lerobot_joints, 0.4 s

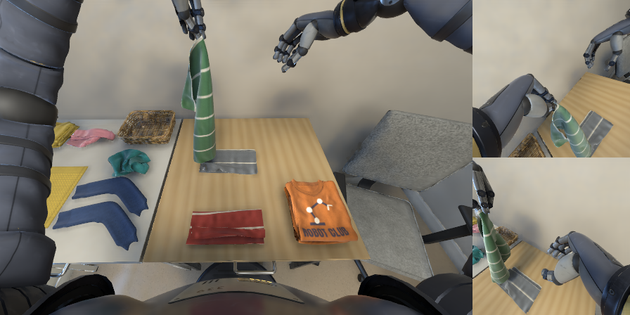R joints 119 50 -101 97 106 -46 43, 592 -120 1225, 1 51 -86, 96 23 14, 37, tips 15 21 124, 21 72 125, 4 73 125, -12 73 121, -28 75 109. L joints 93 30 -47 88 77 -88 31, 585 84 1285, 6 -27 -96, -88 43 -17, 0, tips 13 -42 125, 17 -51 126, 3 -49 125, -13 -47 122, -27 -49 110. Torso joints 704. Base. Head 0 52. Camera 126 0 1409, 61 0 -79, 0 -100 0
{"right_j1.pos": 119.3, "right_j2.pos": 49.9, "right_j3.pos": -100.9, "right_j4.pos": 96.6, "right_j5.pos": 106.0, "right_j6.pos": -46.5, "right_j7.pos": 42.8, "right_grip.pos": 38, "right_thumb_x.pos": 15.0, "right_thumb_y.pos": 20.8, "right_thumb_z.pos": 124.3, "right_index_x.pos": 21.0, "right_index_y.pos": 72.4, "right_index_z.pos": 124.9, "right_middle_x.pos": 3.7, "right_middle_y.pos": 72.9, "right_middle_z.pos": 125.2, "right_ring_x.pos": -12.4, "right_ring_y.pos": 72.6, "right_ring_z.pos": 121.3, "right_little_x.pos": -27.6, "right_little_y.pos": 75.0, "right_little_z.pos": 108.8, "left_j1.pos": 93.2, "left_j2.pos": 30.0, "left_j3.pos": -47.3, "left_j4.pos": 88.5, "left_j5.pos": 76.8, "left_j6.pos": -88.0, "left_j7.pos": 31.4, "left_grip.pos": 0, "left_thumb_x.pos": 12.6, "left_thumb_y.pos": -42.4, "left_thumb_z.pos": 124.5, "left_index_x.pos": 17.3, "left_index_y.pos": -51.2, "left_index_z.pos": 125.6, "left_middle_x.pos": 3.2, "left_middle_y.pos": -48.8, "left_middle_z.pos": 124.7, "left_ring_x.pos": -12.6, "left_ring_y.pos": -47.3, "left_ring_z.pos": 122.1, "left_little_x.pos": -27.1, "left_little_y.pos": -49.0, "left_little_z.pos": 109.6, "t1.pos": 704.3, "forward.pos": 0.0, "left.pos": 0.0, "turn_left.pos": 0.0, "pan.pos": 0.1, "tilt.pos": 52.1}

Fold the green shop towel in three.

{"right_j1.pos": 106.4, "right_j2.pos": 55.5, "right_j3.pos": -94.8, "right_j4.pos": 96.1, "right_j5.pos": 119.1, "right_j6.pos": -40.8, "right_j7.pos": 29.9, "right_grip.pos": 39, "right_thumb_x.pos": 14.9, "right_thumb_y.pos": 20.9, "right_thumb_z.pos": 124.3, "right_index_x.pos": 20.9, "right_index_y.pos": 72.4, "right_index_z.pos": 124.9, "right_middle_x.pos": 3.7, "right_middle_y.pos": 73.0, "right_middle_z.pos": 125.2, "right_ring_x.pos": -12.4, "right_ring_y.pos": 72.7, "right_ring_z.pos": 121.2, "right_little_x.pos": -27.6, "right_little_y.pos": 75.0, "right_little_z.pos": 108.8, "left_j1.pos": 93.6, "left_j2.pos": 30.0, "left_j3.pos": -46.7, "left_j4.pos": 86.7, "left_j5.pos": 78.5, "left_j6.pos": -88.3, "left_j7.pos": 26.2, "left_grip.pos": 0, "left_thumb_x.pos": 17.7, "left_thumb_y.pos": -64.5, "left_thumb_z.pos": 115.2, "left_index_x.pos": 19.2, "left_index_y.pos": -36.9, "left_index_z.pos": 120.0, "left_middle_x.pos": 4.6, "left_middle_y.pos": -43.8, "left_middle_z.pos": 122.1, "left_ring_x.pos": -12.6, "left_ring_y.pos": -47.2, "left_ring_z.pos": 122.1, "left_little_x.pos": -27.0, "left_little_y.pos": -49.0, "left_little_z.pos": 109.6, "t1.pos": 704.3, "forward.pos": 0.2, "left.pos": 0.0, "turn_left.pos": 0.0, "pan.pos": 0.0, "tilt.pos": 52.0}
